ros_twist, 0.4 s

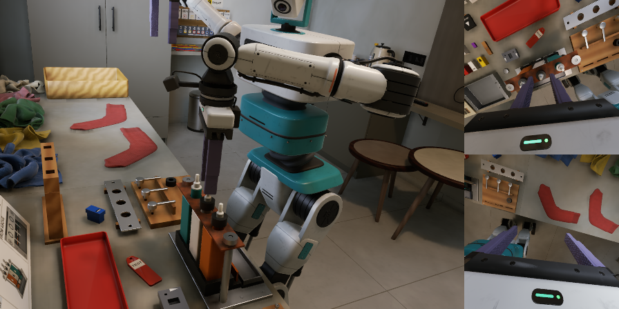R 330 -282 1194, 0 0 -100, 0 -100 0, 128. L 475 294 995, 0 -1 -100, -38 -92 0, 44. Base. Camera 845 885 1362, -53 -75 -40, -84 54 10

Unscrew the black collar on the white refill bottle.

right_twist: {linear: {x: 0.000, y: 0.000, z: 0.000}, angular: {x: 0.00, y: 0.00, z: 0.00}}
right_gripper: {position: 0.128}
left_twist: {linear: {x: 0.000, y: 0.003, z: -0.101}, angular: {x: 0.00, y: 0.00, z: -0.11}}
left_gripper: {position: 0.044}
cmd_vel: {linear: {x: 0.000, y: 0.000}, angular: {z: 0.000}}
